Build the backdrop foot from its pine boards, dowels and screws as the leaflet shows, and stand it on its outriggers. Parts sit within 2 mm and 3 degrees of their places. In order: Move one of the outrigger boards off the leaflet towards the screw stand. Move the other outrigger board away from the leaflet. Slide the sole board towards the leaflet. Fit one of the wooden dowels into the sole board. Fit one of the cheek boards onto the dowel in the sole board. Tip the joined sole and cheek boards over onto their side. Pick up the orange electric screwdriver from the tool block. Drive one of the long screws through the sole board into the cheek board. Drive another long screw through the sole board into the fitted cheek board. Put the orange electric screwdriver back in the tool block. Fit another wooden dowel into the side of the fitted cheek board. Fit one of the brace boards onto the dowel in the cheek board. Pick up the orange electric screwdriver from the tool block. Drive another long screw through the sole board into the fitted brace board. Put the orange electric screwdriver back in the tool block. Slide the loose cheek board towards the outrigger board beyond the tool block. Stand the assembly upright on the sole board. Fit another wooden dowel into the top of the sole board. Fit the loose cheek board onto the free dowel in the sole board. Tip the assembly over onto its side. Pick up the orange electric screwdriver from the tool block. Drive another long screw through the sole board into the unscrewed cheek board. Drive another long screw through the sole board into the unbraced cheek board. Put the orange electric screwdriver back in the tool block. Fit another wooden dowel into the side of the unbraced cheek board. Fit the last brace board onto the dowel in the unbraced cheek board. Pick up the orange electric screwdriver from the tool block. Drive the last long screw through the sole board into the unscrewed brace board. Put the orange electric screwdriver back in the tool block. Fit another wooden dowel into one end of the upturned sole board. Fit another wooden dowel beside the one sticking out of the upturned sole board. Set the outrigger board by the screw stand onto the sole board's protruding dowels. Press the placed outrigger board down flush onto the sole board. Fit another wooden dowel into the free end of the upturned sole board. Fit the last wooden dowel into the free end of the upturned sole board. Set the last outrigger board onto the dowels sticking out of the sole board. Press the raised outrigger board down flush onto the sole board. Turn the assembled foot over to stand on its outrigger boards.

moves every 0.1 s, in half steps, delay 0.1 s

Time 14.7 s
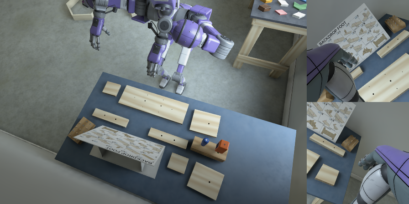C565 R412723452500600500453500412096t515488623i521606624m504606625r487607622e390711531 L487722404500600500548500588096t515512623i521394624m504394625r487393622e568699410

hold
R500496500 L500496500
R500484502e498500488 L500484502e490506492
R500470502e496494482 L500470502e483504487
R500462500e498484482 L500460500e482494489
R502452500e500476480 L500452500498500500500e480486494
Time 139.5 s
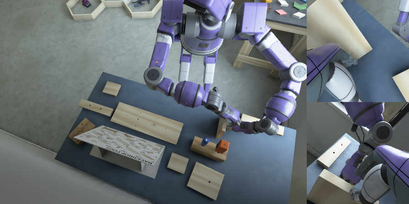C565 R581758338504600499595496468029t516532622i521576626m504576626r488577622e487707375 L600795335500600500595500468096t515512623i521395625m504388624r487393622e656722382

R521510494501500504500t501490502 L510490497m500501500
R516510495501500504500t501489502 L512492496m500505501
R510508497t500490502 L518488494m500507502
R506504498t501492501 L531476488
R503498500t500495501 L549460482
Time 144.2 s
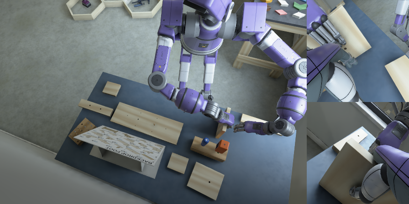C565 R580779341500600500598500481012t517533624i521562626m505560625r488557622e490718376 L612786331500600500595500467096t515512623i521395625m504394625r487393622e660718384

Rt501527488i499481493m500490496r500496498
Rt499522491i498484494m500492497r500497499
R500496500t499517494i500487496m500494498r500498499
R500490500t498516495i500488496m500495498
R500474500t498515495r500499500e499480496
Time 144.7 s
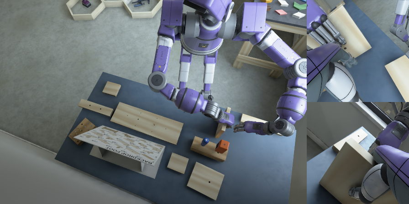C565 R580778341500600500598500481013t517532624i520562626m504559625r488556621e490718376 L612786331500600500595500467096t515512623i521395625m504394625r487393622e660718384

R500460500t498514496i500489497m500496498e498472494
R502448499e495470494
R500446500t499518494i500488496m500495498r500497499e495472494
R500454500t500518494i500490496e496476495
R500470500t500517495i500491497e498484497
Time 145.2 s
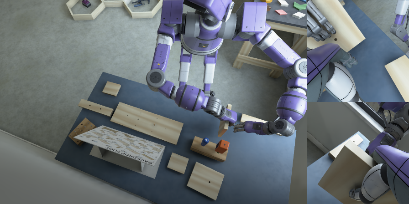C565 R580766341500600500598500481014t515530624i521560626m504559625r487557622e489712375 L612786331500600500595500467096t515512623i521395625m504394625r487393622e660717384

R500484500m501496498
R500492500t500518494i499490497
hold
hold
hold
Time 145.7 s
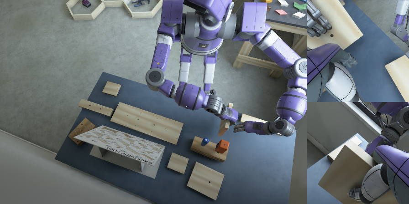C565 R580763341500600500598500481014t515531624i521560626m505559625r487557622e489709375 L612786331500600500595500467096t515512623i521395625m504394625r487393622e660718384

hold
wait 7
R486492501r501496498
R468484502
R447472503500502500500
R427462504
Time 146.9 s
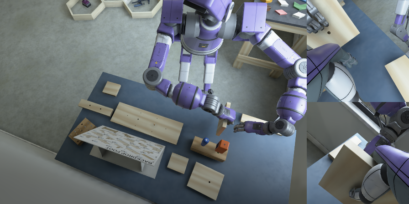C565 R573760341500600500598500480014t515531624i521561626m505559625r487557622e483708376 L612786331500600500595500467096t515512623i521395625m504394625r487393622e660718384

R416456507e432476527
R412454507t500518494i500489496r500498499e427472534
R408460505500502500500e431480538
R408470505e435488543
R408480505501502502500t500519493r501497499e437490546
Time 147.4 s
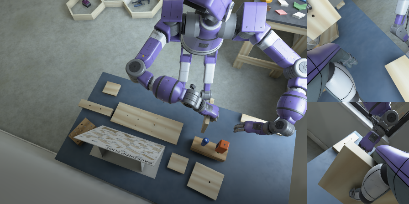C565 R551750343501600499598499479014t515531624i521560626m505559625r487557622e467703384 L612786331500600500595500467096t515512623i521395625m504394625r487393622e660717384

R406492507e440496549
R401496506500502500500e442500555
R402498508500502500500t500522492i499487495m500495498e447500556
R401500506t500524492i499486495m500494498r500496498e451502558
R404502506501502502500t501524491e459500555
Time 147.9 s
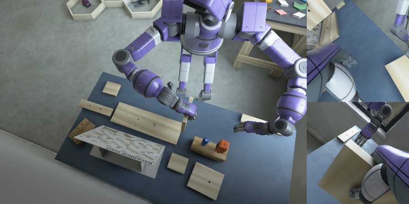C565 R525749345501600499597499477014t515531624i521560626m504559625r488557622e450702399 L612786331500600500595500467096t515512623i521395625m504394625r487393622e660717384

R402502505e463496554
R402508505500502500500t500522492e468500553
R405514508500502500500t500520493i499487495m500495498r501497499e472504549
R406522507t500519494i500488496e477504546
R411528506501502502500t500518494i500489496m500496498e482504539
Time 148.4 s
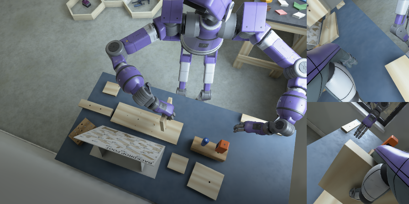C565 R498751347501600499597499476013t515531624i520560626m504559626r488557621e440703414 L612786331500600500595500467096t515512623i521395625m504394625r487393622e660717384

R420530504t500517494r500498499
R442538504t499517495i499490497
R464544503498500501500
R486544501t500521493i499488496r500497499
R496540501t501520493
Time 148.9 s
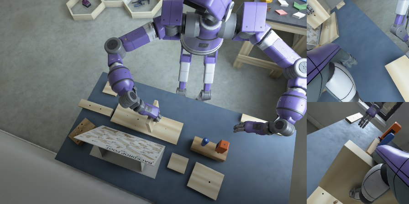C565 R481762348500600499597499475014t515531624i521560626m504559625r488558621e437705421 L612786331500600500595500467096t515512623i521395625m504394625r487393622e660717384

R502526499t500518494i500489496
R500512500t500517494
R500504500i500490496m500496499
R500500500t500517495
Rt501519494i499489496
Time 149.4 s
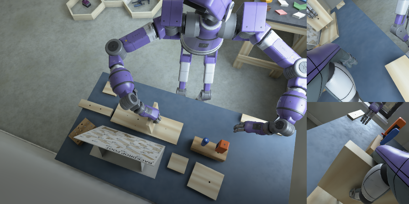C565 R481767348500600499597500475014t515531624i521560625m504559626r487558622e438708421 L612786331500600500595500467096t515512623i521395625m504394625r487393622e660717384

Rt501521493i499488496m500495498
hold
hold
Rt501519494
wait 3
Rt500518494i499489496m500496498
Rt500517494
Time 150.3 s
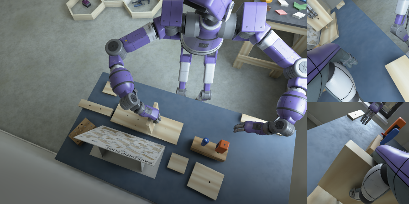C565 R481767348500600499597500475014t515531624i521560626m504559626r487558622e438708421 L612786331500600500595500467096t515512623i521395625m504394625r487393622e660717384

hold
Rt500519494
Rt501521492i500487495m501495498r501497499
Rt501523492
hold
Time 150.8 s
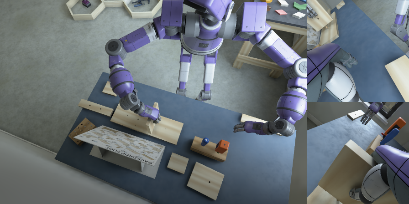C565 R481767348500600499597500475013t515531624i521560625m504559625r488557622e438708421 L612786331500600500595500467096t515512623i521395625m504394625r487393622e660717384

Rt501523492i499486495m500494498r500496498
hold
Rt501522492i500487495m500495498
Rt501521493r501497499
Rt500519494i500488496r501498499
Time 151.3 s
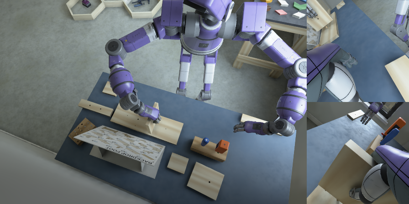C565 R481767348500600499597500475013t515531624i521560625m504559626r488557621e438708421 L612786331500600500595500467096t515512623i521395625m504394625r487393622e660717384

Rm500496498
Rt500518494i499489496
Rt500517494i499490496r500498499
Rt500517495
R502500499500502500500t500519494i500489496
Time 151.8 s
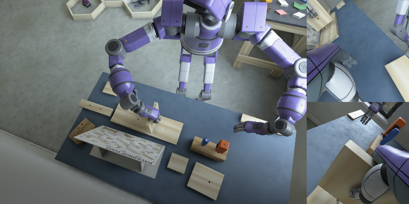C565 R481767348500600499597500475014t515531624i521560625m504559625r488557621e438708421 L612786331500600500595500467096t515512623i521395625m504394625r487393622e660717384

Rt501523492i500487495m500495498
Rt501524491i500486495m501494498
R500498497499502498500
hold
Rt501522492m500494497
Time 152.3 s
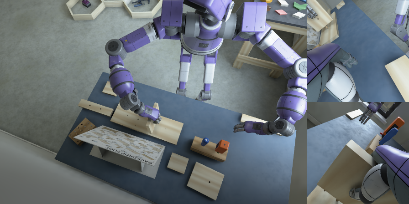C565 R482767347501600498596499473013t515531624i522560625m505559626r488558621e438708421 L612786331500600500595500467096t515512623i521395625m504394625r487393622e660717384

hold
Rt501521493i499487496
hold
Rt501520493m500495498
Rt500519494i499488496
Rt500517494i499489496m500496498
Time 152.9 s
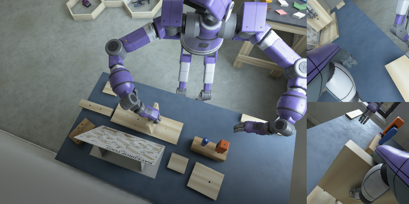C565 R482767347501600498596499473014t515531624i521560626m504559626r488558621e438708421 L612786331500600500595500467096t515512623i521395625m504394625r487393622e660717384

Rt500516495i499490496r500498499
Rt500515495
Rt501517494
Rt501519494i499488496
Rt502524492i499486495m500494498
R500500500t502527490i499484494m501493497r501497499
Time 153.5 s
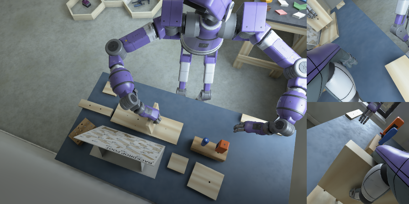C565 R481767347501600498596499473014t515531624i521560625m504559625r488558621e438708421 L612786331500600500595500467096t515512623i521395625m504394625r487393622e660717384

R500502500500502500500t502526490
R500504500t501523491i500485494
R500508500500502500500t501522492m500494498r500498499
R500510500t501521493i500486495
R500510500t501520493i499487495
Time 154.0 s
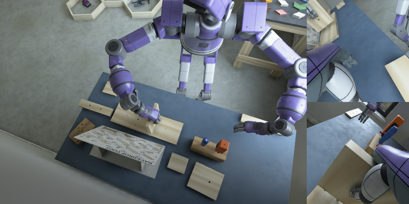C565 R481769347501600498596499472013t515531624i521560625m504559626r488558621e438709421 L612786331500600500595500467096t515512623i521395625m504394625r487393622e660717384

R500510500t501519494i499488496m500495498r500498499
R500508500t501517494i499489496r500499500
R498508501
Rt501516495
Rt501520494i499488496r500498499
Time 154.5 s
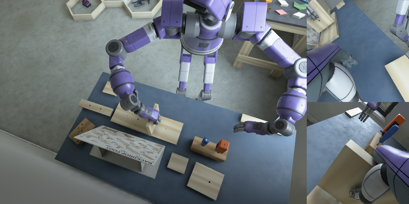C565 R481770347501600498596499472014t515531624i521560625m504559626r488558621e438709421 L612786331500600500595500467096t515512623i521395625m504394625r487393622e660717384

R500504500500500500500t502524491i499486494m500494497r500497499
Rt502525491
Rt502524491
Rt502527489i500484494m501493497
Rt503529488i500482493m501492497r500497499
hold
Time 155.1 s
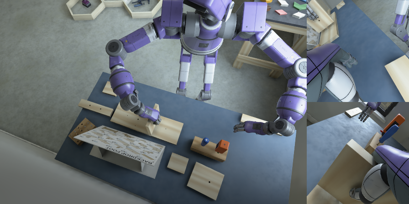C565 R481770347501600498596499472013t515532624i520560625m504559625r488558621e438709421 L612786331500600500595500467096t515512623i521395625m504394625r487393622e660717384

hold
Rt502527489
Rt502525490i500483494r501497499
Rt502524491i500484494m500493497
Rt501523492i500485495
Rt501522492i500486495m500494497r500498499
Rt501521493m500494498
Rt501520493i499487495
Rt501519494m500495498
Ri499488496
hold
R498506501t501521493i500487496r500499500
R498510501t501522492i500486495m500494497
R500516500r500498500
R501520502500498500500
R498522501t501523492m501494498r501497499
